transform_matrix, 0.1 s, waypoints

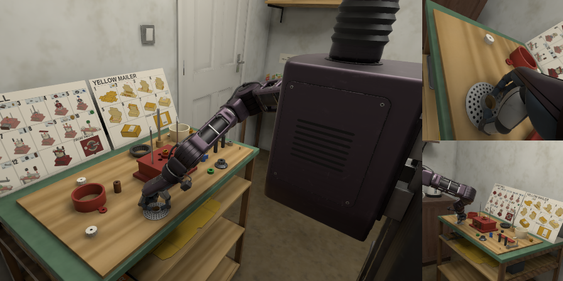R 451 27 15, 0 1 -100, 71 70 0, 15, tips 14 17 91, 15 53 93, 5 37 54, -8 34 49, -18 33 44. Base. Camera -18 387 523, 55 -72 -43, -78 -62 5
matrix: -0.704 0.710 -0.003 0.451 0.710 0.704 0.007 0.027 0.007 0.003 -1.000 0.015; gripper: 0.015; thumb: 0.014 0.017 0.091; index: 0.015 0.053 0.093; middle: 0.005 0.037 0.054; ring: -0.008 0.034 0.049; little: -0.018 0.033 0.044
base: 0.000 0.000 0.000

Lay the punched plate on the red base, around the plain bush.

matrix: -0.695 0.719 0.001 0.451 0.719 0.695 0.000 0.028 -0.001 0.001 -1.000 0.064; gripper: 0.000; thumb: 0.013 0.020 0.090; index: 0.016 0.043 0.089; middle: 0.005 0.038 0.053; little: -0.018 0.034 0.043
